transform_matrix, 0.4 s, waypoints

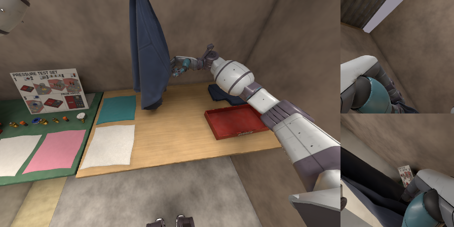R 709 -74 364, -71 69 -14, 70 71 0, 24, tips 21 27 153, 22 89 154, 9 54 93. L 709 29 687, 19 -69 -70, -18 68 -71, 0, tips 19 -45 154, 29 -62 155, 6 -61 155. Base. Camera 158 -9 695, 64 -7 -77, -12 -99 0
right matrix: -0.102 0.700 -0.707 0.709 0.094 0.715 0.693 -0.074 0.990 0.004 -0.139 0.364; gripper: 0.024; thumb: 0.021 0.027 0.153; index: 0.022 0.089 0.154; middle: 0.009 0.054 0.093
left matrix: -0.965 -0.178 0.192 0.709 -0.262 0.678 -0.687 0.029 -0.008 -0.713 -0.701 0.687; gripper: 0.000; thumb: 0.019 -0.045 0.154; index: 0.029 -0.062 0.155; middle: 0.006 -0.061 0.155
base: 0.000 0.000 0.000

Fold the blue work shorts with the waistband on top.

right matrix: -0.102 0.700 -0.707 0.709 0.094 0.715 0.693 -0.074 0.990 0.004 -0.139 0.365; gripper: 0.014; thumb: 0.021 0.034 0.154; index: 0.023 0.082 0.155; middle: 0.009 0.054 0.094
left matrix: -0.965 -0.178 0.193 0.708 -0.263 0.678 -0.686 0.029 -0.009 -0.713 -0.701 0.688; thumb: 0.025 -0.078 0.139; index: 0.029 -0.040 0.144; middle: 0.007 -0.051 0.149
